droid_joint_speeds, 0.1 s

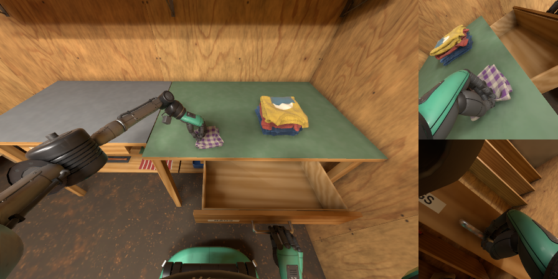R joints 12 52 -100 93 -93 -103 138, 239 -230 691, 88 -1 -48, 48 1 88, 0, tips 16 39 123, 21 52 125, 4 50 125, -12 55 121, -28 54 110. L joints 73 19 -70 46 107 -70 -70, 589 51 817, -9 -9 -99, -6 99 -9, 0, tips 15 -41 124, 23 -53 126, 4 -55 124, -13 -49 121, -28 -52 109. Torso joints 243. Base. Head 0 40. Camera 138 0 1294, 68 0 -74, 0 -100 0

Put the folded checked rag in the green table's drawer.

[0.00, 0.00, 0.00, 0.00, 0.00, -0.01, 0.00, 1.00, 0.000, 0.000, 0.000, 0.000, 0.000, 0.000, 0.000, 0.000, 0.000, 0.000, 0.000, 0.000, 0.000, 0.000, 0.000, 0.03, 0.04, 0.01, 0.11, -0.02, -0.01, 0.10, 1.00, 0.000, 0.000, 0.000, 0.000, 0.000, 0.000, 0.000, 0.000, 0.000, 0.000, 0.000, 0.000, 0.000, 0.000, 0.000, 0.000, 0.000, 0.000, 0.00, 0.00, 0.00]
